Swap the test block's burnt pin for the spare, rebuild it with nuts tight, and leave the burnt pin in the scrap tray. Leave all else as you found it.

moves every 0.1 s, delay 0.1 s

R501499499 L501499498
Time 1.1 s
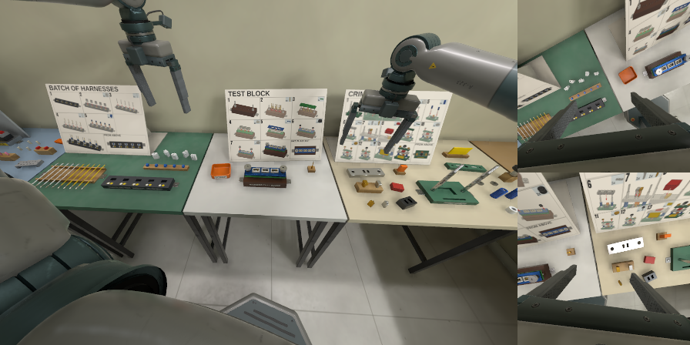C547 R589591367500600500594500466128e628535291 L427565383500600500594500466128e379492313

B500500505
B500500519
L500499499 B500500537
R498499498 B500500553
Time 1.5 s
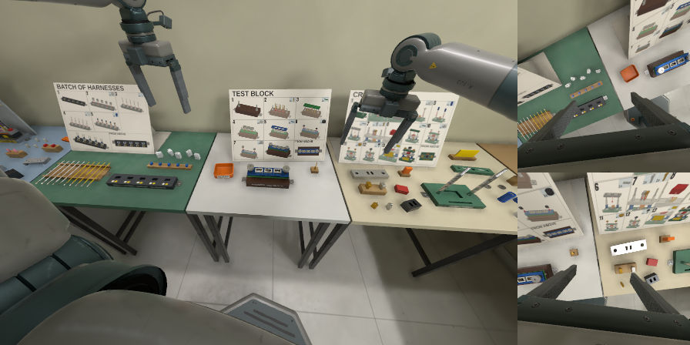C547 R589591367500600500594500466128e627535291 L427565383500600500594500466128e378492313

L498499499 B500500563
B500500567
B500500565
B500500556
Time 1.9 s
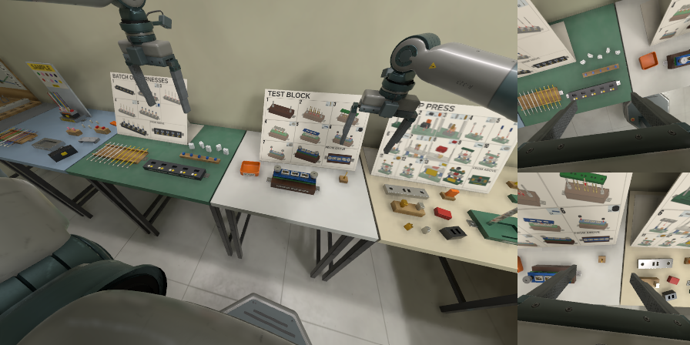C547 R589591366500600500594500466128e628535291 L427565383500600500594500466128e379492312

B500500542
B500500523
hold
hold
